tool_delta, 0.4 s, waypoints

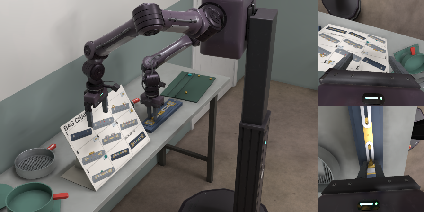R -52 1217 2006, 0 100 0, 86 0 -51, 21. L -259 971 1607, 0 100 0, -38 0 -93, 110. Base. Camera 1259, -1 50 87, 100 2 0

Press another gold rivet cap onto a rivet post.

R514499490 L500500500500500500500 B500500500
